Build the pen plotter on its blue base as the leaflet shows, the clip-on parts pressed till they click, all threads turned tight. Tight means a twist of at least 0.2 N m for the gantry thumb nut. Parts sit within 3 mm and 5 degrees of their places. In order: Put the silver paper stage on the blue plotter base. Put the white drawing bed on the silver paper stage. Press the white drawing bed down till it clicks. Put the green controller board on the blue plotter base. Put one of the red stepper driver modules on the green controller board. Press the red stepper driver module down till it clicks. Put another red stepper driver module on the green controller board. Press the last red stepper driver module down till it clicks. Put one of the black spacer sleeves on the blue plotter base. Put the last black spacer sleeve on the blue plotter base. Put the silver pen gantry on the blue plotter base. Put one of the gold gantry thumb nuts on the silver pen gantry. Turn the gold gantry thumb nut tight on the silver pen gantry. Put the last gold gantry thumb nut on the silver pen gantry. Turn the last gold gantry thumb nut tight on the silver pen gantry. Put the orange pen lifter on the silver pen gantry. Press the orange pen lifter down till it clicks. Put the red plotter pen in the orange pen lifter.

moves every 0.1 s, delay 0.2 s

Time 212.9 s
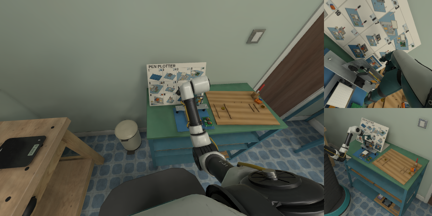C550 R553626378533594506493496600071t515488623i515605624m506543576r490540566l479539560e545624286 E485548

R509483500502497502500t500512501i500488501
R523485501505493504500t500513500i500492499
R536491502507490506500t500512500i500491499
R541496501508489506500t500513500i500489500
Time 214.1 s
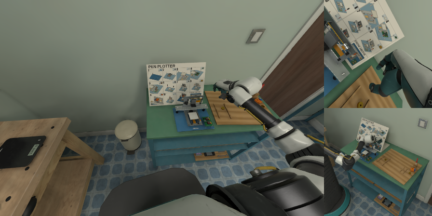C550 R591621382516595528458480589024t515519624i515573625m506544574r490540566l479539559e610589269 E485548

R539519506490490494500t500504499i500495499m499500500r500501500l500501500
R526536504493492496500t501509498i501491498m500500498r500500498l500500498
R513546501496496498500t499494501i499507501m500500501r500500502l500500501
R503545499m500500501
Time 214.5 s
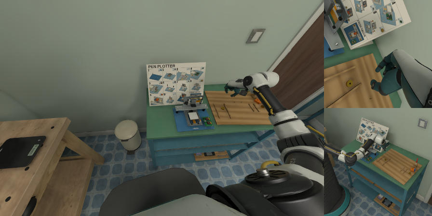C550 R612627385520596518444496583012t516527623i516565624m506543573r490541565l479539559e607587278 E485548

R499536498r500500502
R499522498500500499500
R499510498
hold
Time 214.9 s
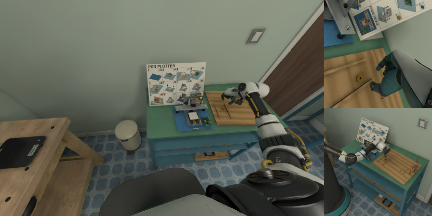C550 R614644385520597516442499582020t515522624i515571625m506543574r490541566l479539559e599596282 E485548

R499498499
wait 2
R499501497500503500500
R499504496500506500500
R499509495500510499500
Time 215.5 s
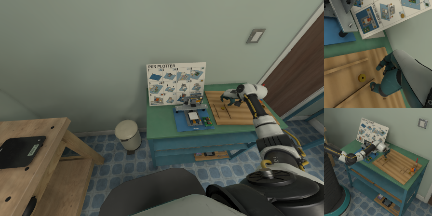C550 R614646385521597516442499582021t515521624i515571625m506543574r490540566l479539559e598597282 E485548

R499514494500511499500
R498519495500509500500
R498519497500505500500
R499515498
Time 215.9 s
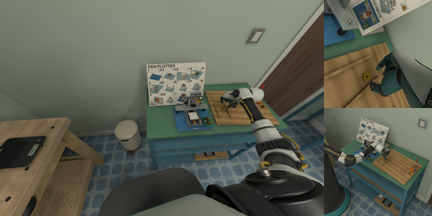C550 R614651384523596512453500588021t515521624i515571625m506543574r490540566l479539559e598601279 E485548

R499510499
R499504499
hold
hold
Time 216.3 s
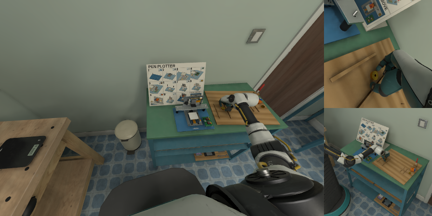C550 R614658383524597511457500590021t515521624i515571625m506543574r490540566l479539559e595604279 E485548

Rt501501500
Rt501505500i500496500
Rt500505500
hold
Rt500504500i500496500
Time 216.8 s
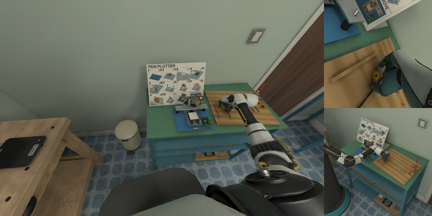C550 R614658383524596512457500590019t515523624i515571625m506543574r490540566l479539559e594604279 E485548

Rt500503500i500496500
Rt500503500i500495500
Rt500504500i500495500
Ri500494500
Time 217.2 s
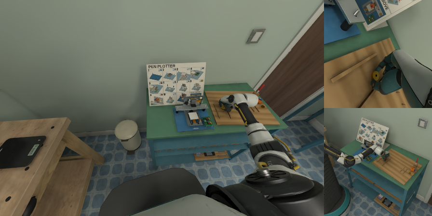C550 R614658383524596512457500590013t515527624i515568625m506543574r490540566l479539559e595604279 E485548

Rt500504500i500494500
Rt501501500i501497499
Rt501505499i501493498m500500499r500500498l500500499
Rt501508498i502490497m500500497r500500497l501500497
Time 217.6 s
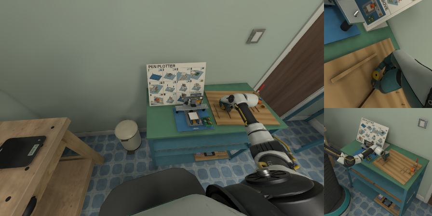C550 R614658383523596512457499590010t515530625i515566626m506543574r490540566l479539559e595604279 E485548

hold
Rt500509498i501490498m500500497r500500497
Rt501509498m500500497r500500497l500500498
Rm500500497l500500498
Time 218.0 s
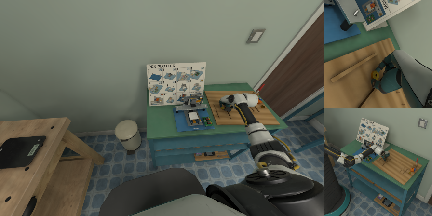C550 R614658383524596512457500590009t515530624i515564626m506544571r490540564l479539557e595604279 E485548

Rm500500497r500500497l500500498
R500493499m500500497r500500497l500501498
R500483499
R500468499t501508498i501493498m500500497r500501497l500501498
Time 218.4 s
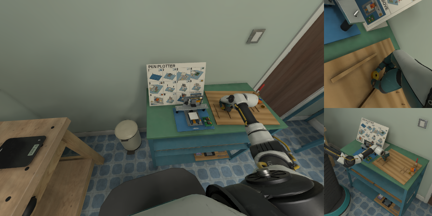C550 R614658383523597512457500590009t515530625i515564626m506544568r491540560l479540554e595604279 E485548

R499454499t501505499i501495499m500501498r499501499
R499446499i501496499m500501500r499502500l500501500
R499443499m500500502r499501502l500500501
R499443499r500500502l500499502
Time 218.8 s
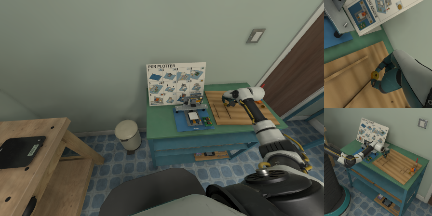C550 R614644383524596512457500590010t515530625i515564626m506544565r490541558l479541552e599599278 E485548

R499442499
R493444499500498500500
R484449498500496500500
R470460496500493501500
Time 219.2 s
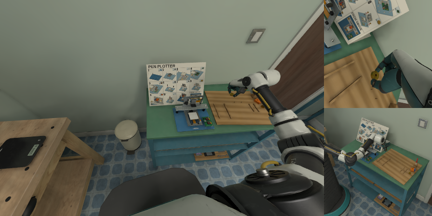C550 R614620383524596512457500590010t515530625i515565626m506544567r490541560l478540554e607587277 E485548

R456478494499491501500
R446491493499489501500
R443497494499488501500
R445499494499487501500
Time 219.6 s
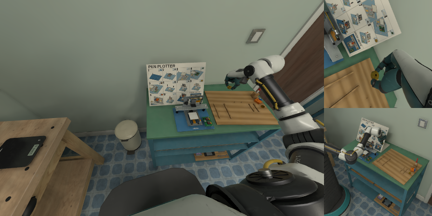C550 R599607382522597514447500585010t515530625i515565626m506544567r490541560l478540554e609582279 E485548

R444498494500487501500
R445498493500488500500
R443498493500488500500
R445498493500488500500
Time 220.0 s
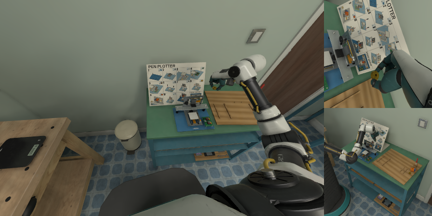C550 R576607379518597517432500574010t515530625i515565626m506544567r490541560l478540554e600593284 E485548

R445498493500487500500
R444498493500487500500
R445499494500488500500
R447505493501488500500
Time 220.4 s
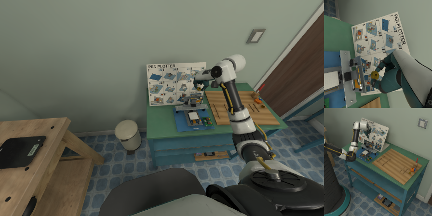C550 R552607377515597520420500560010t515530625i515565626m506544567r490541560l478540554e582605292 E485548

R451515493501489500500
R464530495500492500500
R482544497500496500500
R495551498
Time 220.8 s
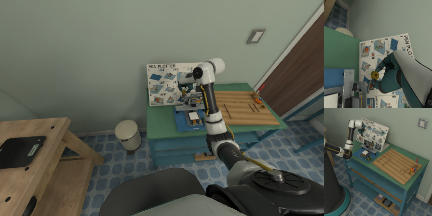C550 R531612375511597523411499546010t515530625i515565626m506544567r490541560l478540554e560614296 E485548

R499550498
R499541499
R499528499
R499515499
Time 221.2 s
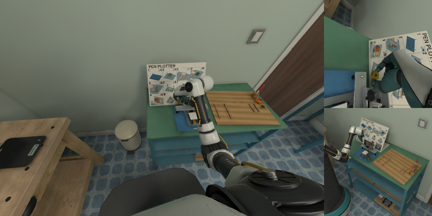C550 R528633375511597523410500544010t515530625i515565626m506544567r490541560l478540554e554622287 E485548

R499505498
hold
hold
hold
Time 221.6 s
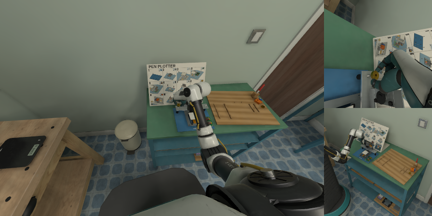C550 R529640375511597523410500544010t515530625i515565626m506544567r490541560l478540554e554624284 E485548

R499499500
R499501500
R498503500
R499505499
R499505499
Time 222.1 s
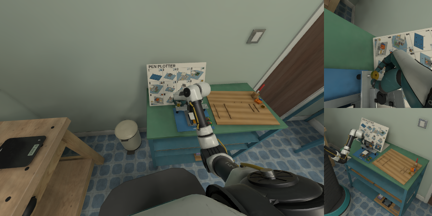C550 R528641375511597523410500544010t515530625i515565626m506544567r490541560l478540554e554624284 E485548

R499505499
R499503499
hold
hold
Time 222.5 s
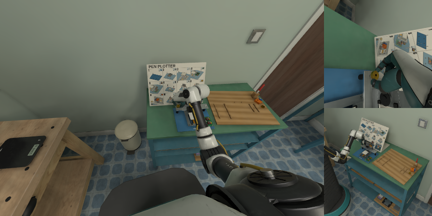C550 R528643375511597523410500544010t515530625i515565626m506544567r490541560l478540554e553625283 E485548

R500501498
R500503498
R499502499
hold
hold
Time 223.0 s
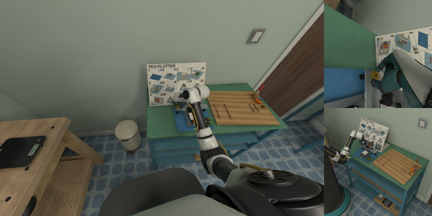C550 R528645375511597523410500544010t515530625i515565626m506544567r490541560l478540554e553625282 E485548

Rt501508498i501492498r500500501
Rt500499500i500501500m500500502r500500502l500500501
Rt499495500i500505500m500500503l500500502
Rt496496500i504504500m500500503r500500503l500500503
Rt490499500i509501500m500500503
Rt486504500i513496500r500500502
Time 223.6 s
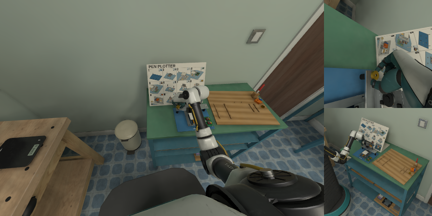C550 R528645375511597523410500544013t515527625i516567626m506544569r490541562l478540556e553625282 E485548

Rt487507500i513493500m500500502r500500502l501500501
Rt494508500i507492500l501500501
Rt502510500i499491499m500500502l500500502
Rt508511499i494489498r500500501
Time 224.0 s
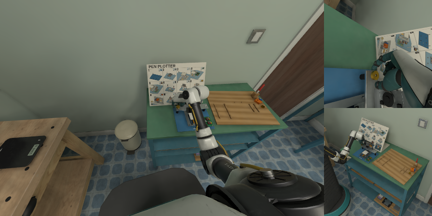C550 R528645375511597523410499544009t500530625i531564626m506544572r490541564l478540558e553625282 E485548

Rt510507500i494492498
hold
Rt508505499i495493497r500500501
Rt509505498i494494497
